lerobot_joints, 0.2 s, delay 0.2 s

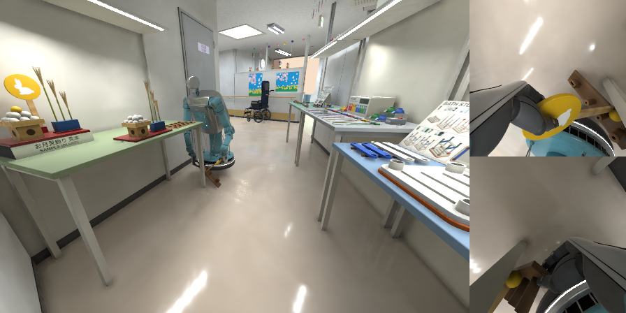R joints 42 -2 -75 42 47 -43 112, 326 69 233, -35 77 -53, 14 -52 -84, 7, tips 14 32 125, 21 53 126, 4 55 126. L joints 5 15 26 83 36 -104 71, 255 338 346, -15 -89 -43, 44 -45 78, 4, tips 16 -35 125, 22 -53 126, 4 -54 125. Torso joints 21. Base. Camera 1389 1541 1036, -70 -62 -37, -66 75 -1
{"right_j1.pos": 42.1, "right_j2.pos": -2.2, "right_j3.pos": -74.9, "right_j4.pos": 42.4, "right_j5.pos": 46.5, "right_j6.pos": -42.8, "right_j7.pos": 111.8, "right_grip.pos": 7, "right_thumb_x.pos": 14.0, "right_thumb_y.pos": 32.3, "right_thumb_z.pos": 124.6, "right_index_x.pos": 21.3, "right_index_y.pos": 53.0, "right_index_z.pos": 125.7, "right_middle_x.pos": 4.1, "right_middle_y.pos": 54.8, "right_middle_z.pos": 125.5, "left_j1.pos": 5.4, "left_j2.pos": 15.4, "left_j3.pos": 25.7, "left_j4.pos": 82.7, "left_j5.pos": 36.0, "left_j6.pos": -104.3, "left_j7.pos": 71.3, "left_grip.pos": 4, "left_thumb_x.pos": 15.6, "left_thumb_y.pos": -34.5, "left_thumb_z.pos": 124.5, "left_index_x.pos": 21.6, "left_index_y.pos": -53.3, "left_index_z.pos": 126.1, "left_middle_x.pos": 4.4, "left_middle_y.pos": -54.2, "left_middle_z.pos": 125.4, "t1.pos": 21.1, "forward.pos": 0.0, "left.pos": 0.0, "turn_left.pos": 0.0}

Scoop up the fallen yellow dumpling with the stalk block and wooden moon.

{"right_j1.pos": 43.3, "right_j2.pos": -2.5, "right_j3.pos": -78.3, "right_j4.pos": 41.6, "right_j5.pos": 50.3, "right_j6.pos": -41.6, "right_j7.pos": 112.6, "right_grip.pos": 0, "right_thumb_x.pos": 18.1, "right_thumb_y.pos": 67.5, "right_thumb_z.pos": 108.5, "right_index_x.pos": 19.4, "right_index_y.pos": 32.5, "right_index_z.pos": 115.5, "right_middle_x.pos": 4.9, "right_middle_y.pos": 44.8, "right_middle_z.pos": 120.4, "left_j1.pos": 4.6, "left_j2.pos": 15.5, "left_j3.pos": 26.3, "left_j4.pos": 83.8, "left_j5.pos": 36.6, "left_j6.pos": -104.3, "left_j7.pos": 70.7, "left_grip.pos": 0, "left_thumb_x.pos": 16.9, "left_thumb_y.pos": -51.4, "left_thumb_z.pos": 118.5, "left_index_x.pos": 19.8, "left_index_y.pos": -42.3, "left_index_z.pos": 122.1, "left_middle_x.pos": 4.1, "left_middle_y.pos": -50.3, "left_middle_z.pos": 123.7, "t1.pos": 20.9, "forward.pos": 0.0, "left.pos": 0.0, "turn_left.pos": 0.0}
